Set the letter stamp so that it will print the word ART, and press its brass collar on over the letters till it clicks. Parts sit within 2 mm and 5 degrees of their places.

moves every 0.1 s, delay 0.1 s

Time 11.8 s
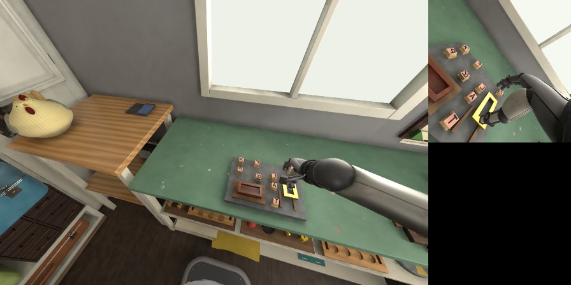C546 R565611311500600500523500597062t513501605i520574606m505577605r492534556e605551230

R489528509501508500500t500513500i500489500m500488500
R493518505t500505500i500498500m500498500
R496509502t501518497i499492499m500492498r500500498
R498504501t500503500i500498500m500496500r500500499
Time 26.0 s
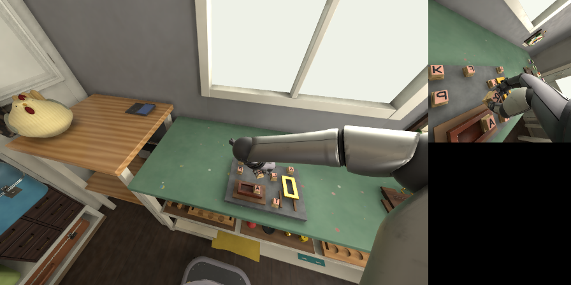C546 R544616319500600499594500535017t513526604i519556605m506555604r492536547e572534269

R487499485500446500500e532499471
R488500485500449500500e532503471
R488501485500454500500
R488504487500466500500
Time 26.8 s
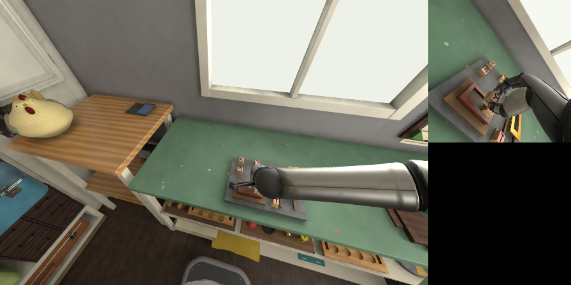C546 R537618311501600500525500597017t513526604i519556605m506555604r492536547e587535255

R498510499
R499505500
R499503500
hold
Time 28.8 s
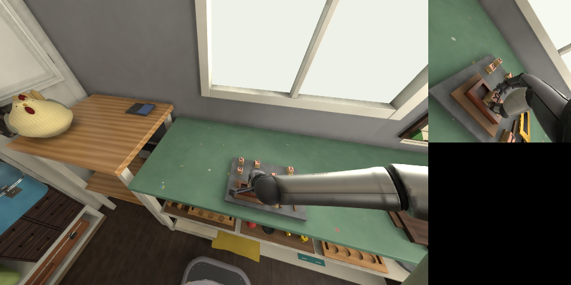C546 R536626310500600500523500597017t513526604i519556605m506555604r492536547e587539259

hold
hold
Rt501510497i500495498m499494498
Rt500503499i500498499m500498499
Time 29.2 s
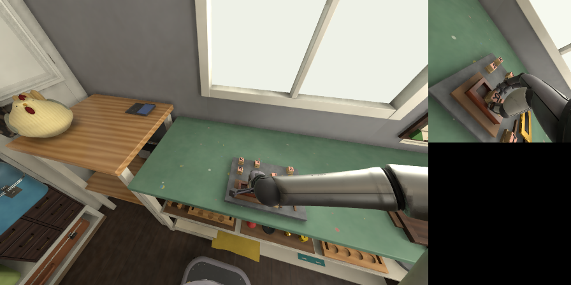C546 R536626310500600500523500597017t513526604i519556605m506555604r492536547e587539259

Rt500499500i500501500m500501500
Rt500498500i500502500m500502500
Rt500497500i500504500m500504500
Rt500498500i500503500m500503500
Rt500498500i500501500r500500501
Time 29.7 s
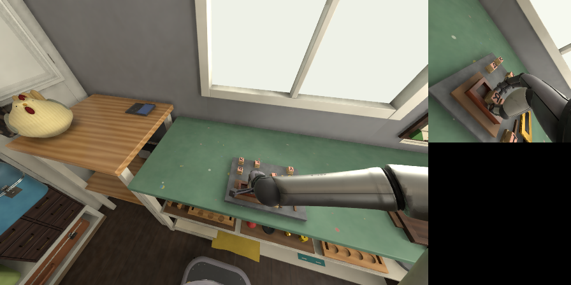C546 R537627310500600500523501597023t513522604i520559605m506558604r492536547e587539259

Rt500497500r500499504
Ri500500501m500501501
R499497499i500501501r500499505
R499495499t500498501r500499505
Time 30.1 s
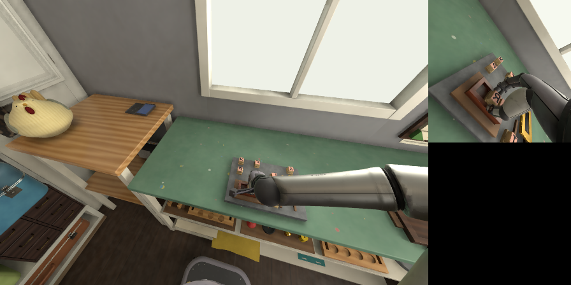C546 R536627310500600500523501597027t513520604i520560605m506560605r492535550e587539259

R499490500
R500486500501498500500
R501483499500490500500r500500501
R504484497500480500500i500501500m500501500
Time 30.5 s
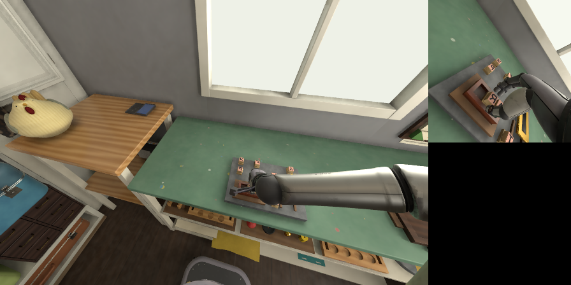C546 R537623310500600500521500598030t512518605i520560606m506560605r492534555e587538257

R507488495500466500500
R509493494500457500500t500499500
R508496495500457500500
R507498496500462500500
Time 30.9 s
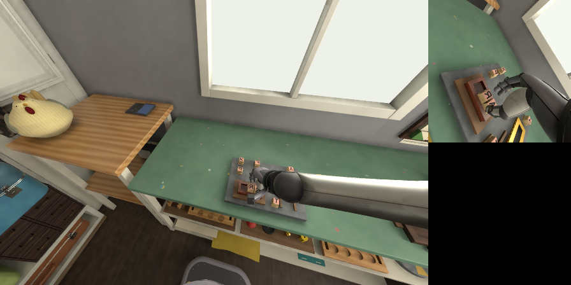C546 R539620309500600499483501598031t512518605i520561606m506561605r492534555e593538247

R506498497501468500500
R506498498501470500500i500501500e502497490
R506498498501470500500e516520489
R507499498501469500500e526539489
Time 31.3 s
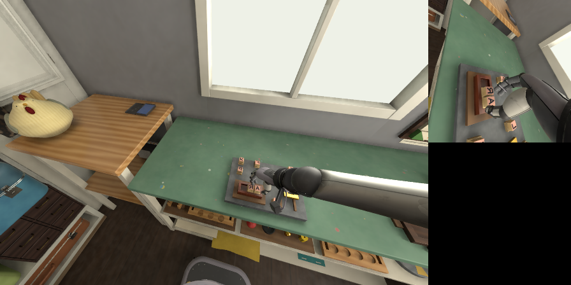C546 R542619307500600499447501585032t512517605i520562606m506561605r492534555e594535240

R507500496500467500500t500499500m500501500e527547491
R508499495500461500500
R509498494500453500500
R510498493500447500500
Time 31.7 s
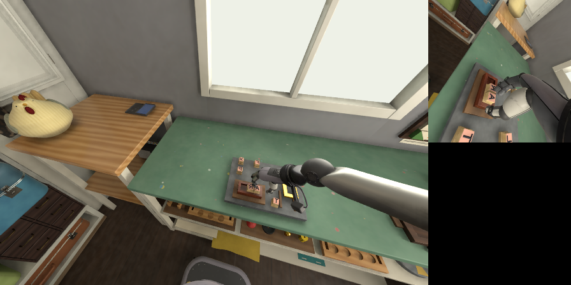C546 R544619306501600499418501557033t512517605i520562606m506562605r492534555e602548237

R511498493500443501500i500501500
R511498493500443501500t500499500m500501500
R511499494500443501500
R511499494500443501500
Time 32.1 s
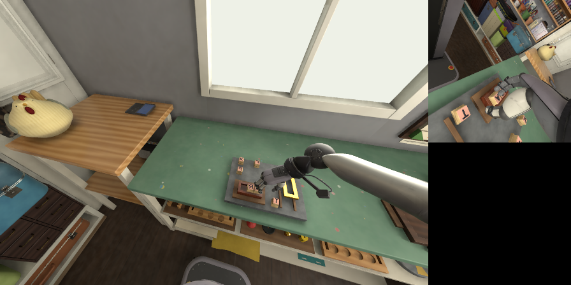C546 R548619304500600500400500495034t512516605i520563606m506563606r492534555e603556243

R511499493500443500500
R511499493500444500500t500499500i500501500e484501531
R512499493500445500500e485501527
R513502493499452500500m500501500e487502522
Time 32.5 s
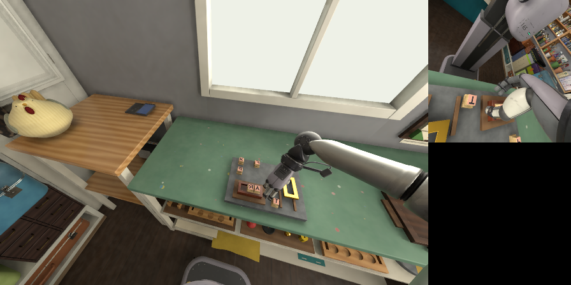C546 R553619301500600500424500435035t512515605i520563606m506563606r492534555e599556254

R514506492499461499500e492502513
R512509493500475499500
R508510495500487499500
R504508497500495500500
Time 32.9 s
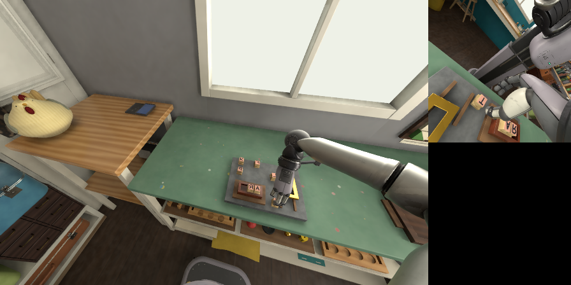C546 R557621299500600500458500409036t512515605i520564606m506564606r492534555e596557259

R501506498
hold
hold
hold
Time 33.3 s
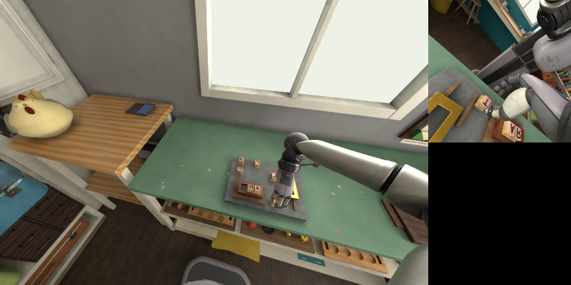C546 R558623298500600499461499408036t512515605i520564606m506564606r492534555e596558259

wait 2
R499503500t501502500i500499500m500499500
R499507500501499499500t501507499i500496499m499496499
R499515500t500504500i500496500m500496500
R498519500t500505499m500497499
R499519499t501510498i500495499m500495499r500500498
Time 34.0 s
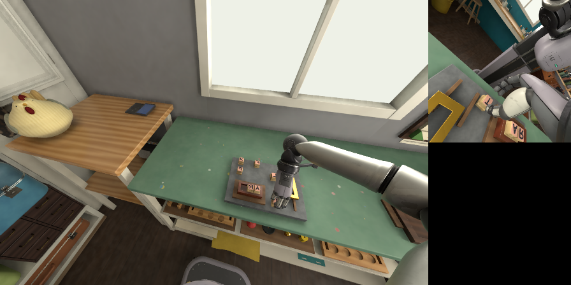C546 R558625299500600500461500408029t513519604i520561605m505561605r492534555e596559260

R499515499t500499500i500499500m500499500r500500501
R499509499r500500501
R499504500
hold
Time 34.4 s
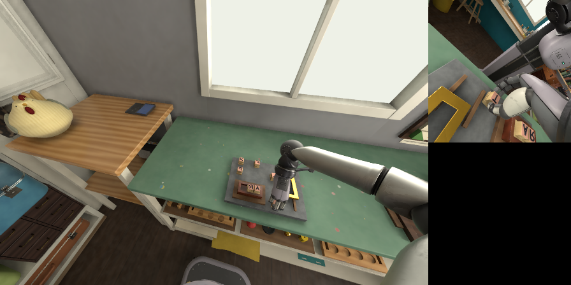C546 R558631298501600500461500408025t513522604i520559605m505559605r492534555e595561261

Rt500503500i500496500m500496500
Rt500505500i500495500m500495500
Ri500495500m500495500
Rt500504500i500496500m500497500
